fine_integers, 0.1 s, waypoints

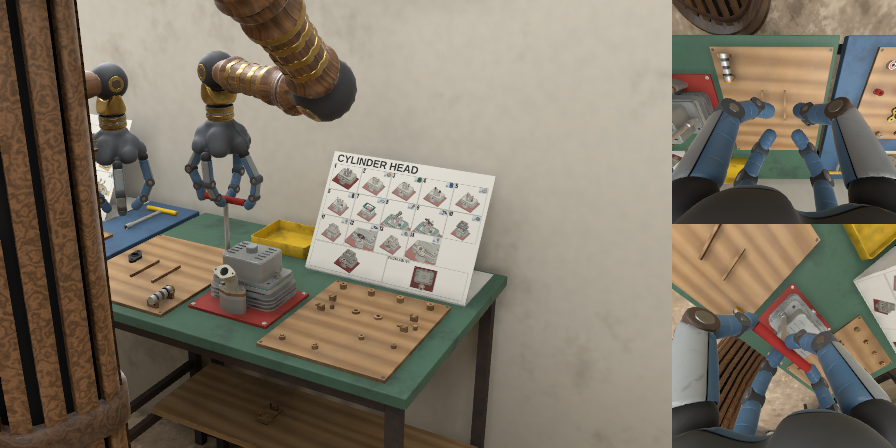R 462 325 224, 0 0 -100, 35 -94 0, 103, tips 0 -61 178, 15 0 178, 0 62 178, -13 0 178. L 313 530 190, 0 0 -100, -91 42 0, 42, tips 0 31 179, 31 0 179, 0 -30 179, -31 0 179. Base. Camera -438 -1083 807, 61 70 -36, 75 -66 0
46202,32521,22421,30900,5544,16,10296,0,-6083,17796,1505,-16,17797,41,6173,17812,-1275,9,17805,31279,53005,18962,16881,-26478,0,4187,0,3120,17919,3102,-49,17869,47,-3028,17855,-3069,-29,17863,0,0,0

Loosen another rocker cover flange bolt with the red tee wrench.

46198,32523,22041,30919,5548,6,8820,0,-3229,16958,-2100,-28,14996,108,1977,16419,2312,-2,14939,31325,53020,18904,16896,-26502,-23,4142,0,3136,17819,3068,-170,17789,43,-3032,17851,-3074,-30,17858,-33,-19,-2
